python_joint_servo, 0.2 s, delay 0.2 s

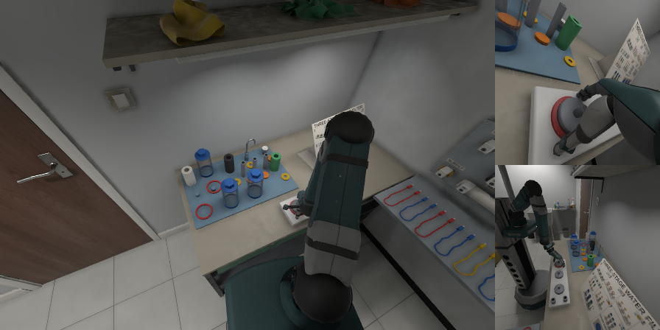R joints 27 52 133 -43 0, 434 -171 43, 1 0 -100, 89 -45 1, 96, tips 15 -10 123, 23 103 125, 6 106 125. Torso joints 704. Base. Head -10 49. Camera 17 159 893, 65 -11 -75, -17 -98 0
arm.servo_j([0.464, 0.907, 2.324, -0.745, 0.000])
arm.gripper.move(0.096)
arm.move_thumb(0.015, -0.010, 0.123)
arm.move_index(0.023, 0.103, 0.125)
arm.move_middle(0.006, 0.106, 0.125)
torso.move(0.704)
base.move(0.000, 0.000, 0.000)
head.move(-0.175, 0.854)

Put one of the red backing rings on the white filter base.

arm.servo_j([0.415, 0.720, 2.392, -0.617, -0.001])
arm.move_index(0.024, 0.103, 0.125)
arm.move_middle(0.006, 0.103, 0.125)
